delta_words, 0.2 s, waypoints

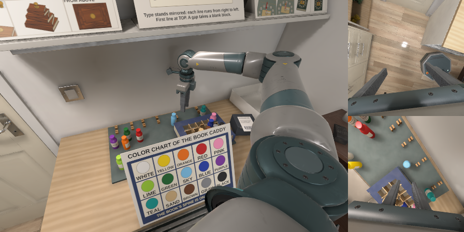R 58 530 661, 0 100 0, 42 1 91, 40. L -655 363 -200, 0 100 0, 71 0 71, 128. Base. Head -45 42. Camera 696, 0 67 74, 100 0 0

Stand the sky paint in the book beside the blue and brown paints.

R left 50 down 17 away 19 tipaway 0 L right 0 tipaway 0 B500500500
